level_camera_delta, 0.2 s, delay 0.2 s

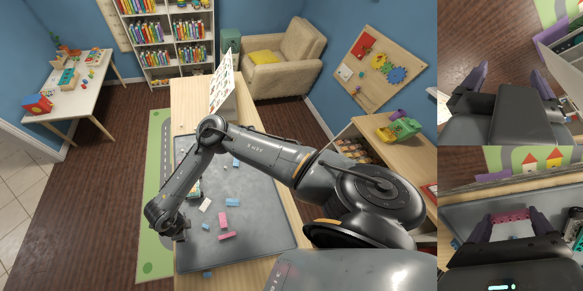R -155 795 72, 0 100 0, -19 0 98, 78. L -390 734 -542, 0 100 0, 58 0 82, 94. Base. Head -55 58. Camera 831, 0 85 53, 100 0 0

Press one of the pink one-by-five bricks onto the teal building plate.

R500432587500503500490 L500500500 B500500500
